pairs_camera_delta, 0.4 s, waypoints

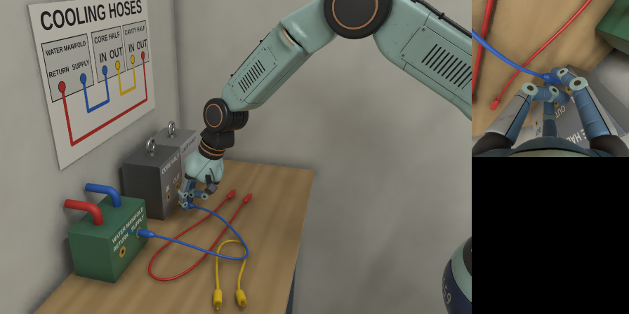R -113 108 989, -36 79 49, -89 -45 8, 18, tips 0 23 116, 14 2 151, -12 3 150. Base. Camera 565, 0 -91 -41

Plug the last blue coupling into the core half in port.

position x=-3 y=+1 z=+0 rotation rx=+0.1 ry=-1.5 rz=-0.1 grip=-15 thumb thumb_x=+0 thumb_y=+0 thumb_z=+0 index index_x=-12 index_y=-3 index_z=-4 middle middle_x=+11 middle_y=+0 middle_z=-4
